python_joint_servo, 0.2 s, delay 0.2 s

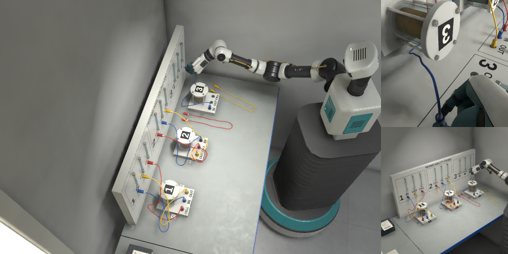R joints 44 34 70 45 -62 -105, 673 -515 189, 69 -52 -51, 42 86 -29, 2, tips 17 35 124, 16 60 125, 7 45 62, -10 43 56, -22 42 51. Torso joints 312. Base. Camera 812 864 1762, -6 -53 -85, -99 12 -1
arm.servo_j([0.774, 0.599, 1.225, 0.793, -1.084, -1.837])
arm.gripper.move(0.002)
arm.move_thumb(0.017, 0.035, 0.124)
arm.move_index(0.016, 0.060, 0.125)
arm.move_middle(0.007, 0.045, 0.062)
arm.move_ring(-0.010, 0.043, 0.056)
arm.move_little(-0.022, 0.042, 0.051)
torso.move(0.312)
base.move(0.000, 0.000, 0.000)

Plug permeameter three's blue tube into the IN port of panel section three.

arm.servo_j([0.865, 0.580, 1.112, 0.800, -1.134, -1.893])
arm.gripper.move(0.000)
arm.move_thumb(0.017, 0.048, 0.120)
arm.move_index(0.018, 0.047, 0.121)
arm.move_middle(0.007, 0.045, 0.063)
